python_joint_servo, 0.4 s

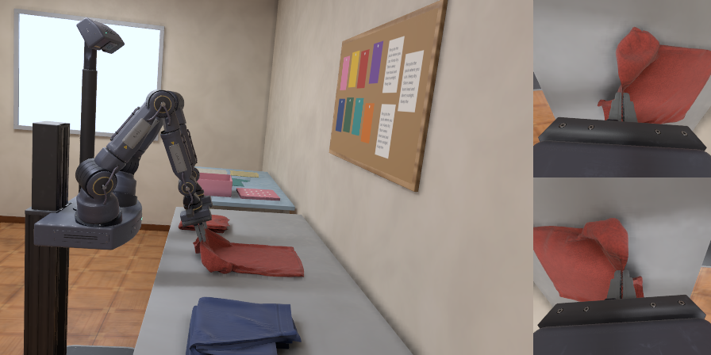R joints -36 45 -26 122 12 3 -87, 434 -84 107, 31 12 -94, -95 0 -31, 2. L joints -36 45 -26 122 19 2 -94, 433 90 106, 31 -12 -94, 95 0 31, 2. Torso joints 584. Base. Camera 469 -1754 642, 11 98 -16, 99 -10 10
right.servo_j([-0.633, 0.790, -0.452, 2.126, 0.207, 0.044, -1.511])
right.gripper.move(0.002)
left.servo_j([-0.621, 0.784, -0.455, 2.132, 0.324, 0.043, -1.643])
left.gripper.move(0.002)
torso.move(0.584)
base.move(0.000, 0.000, 0.000)

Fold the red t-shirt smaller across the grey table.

right.servo_j([-0.568, 0.822, -0.380, 2.189, 0.195, -0.070, -1.510])
right.gripper.move(0.000)
left.servo_j([-0.533, 0.811, -0.358, 2.197, 0.309, -0.081, -1.646])
left.gripper.move(0.000)
